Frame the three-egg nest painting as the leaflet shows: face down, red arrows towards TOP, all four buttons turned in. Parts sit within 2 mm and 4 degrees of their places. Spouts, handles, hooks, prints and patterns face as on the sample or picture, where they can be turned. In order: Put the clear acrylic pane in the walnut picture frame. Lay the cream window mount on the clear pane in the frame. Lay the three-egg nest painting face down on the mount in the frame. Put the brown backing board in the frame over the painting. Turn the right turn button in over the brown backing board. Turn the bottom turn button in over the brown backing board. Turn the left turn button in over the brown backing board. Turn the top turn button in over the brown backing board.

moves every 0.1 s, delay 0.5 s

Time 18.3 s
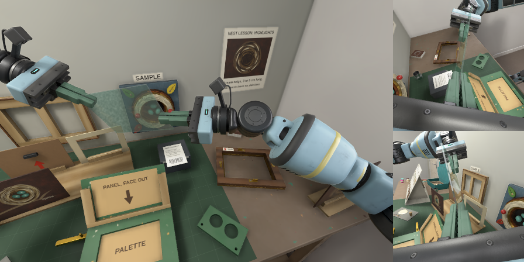C536 R474549333402508517514470595002e588565279 L435543338587550504488529405002e361536266

R519500502493504499500 L481493503499499502500
R532500506486509498500 L468494509497495505500
R543502511479513496500e536465486 L457500517495491508500
R552504516473516495500e537454483 L451512527493486512500
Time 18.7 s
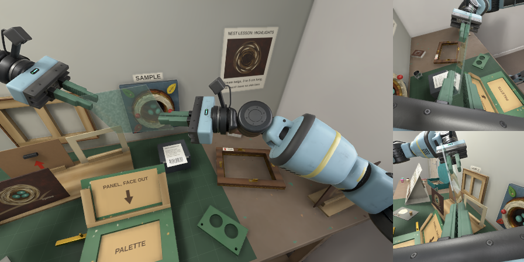C536 R474550333402508516513470595002e588565279 L435543338587550505488529405016e361536266

R554507518470517494500e530453482 L452524535491483516500
R555510519469518494500e523457483 L455535540489481518500
R553510519468519494500 L461541541489480519500
R552513519468520494500 L465549540489480519500
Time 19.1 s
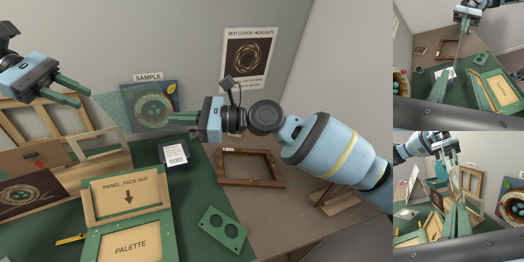C536 R482550334403512522519481596002e595560276 L427541340585553506490527404034e361535266

R550512519469519494500 L470549538490480519500
R549517518468519494500e494478500 L475551532490481518500
R548520517468519494500e490482503 L481549526492484516500
R546523515469519494500e486489508 L488539517494488511500
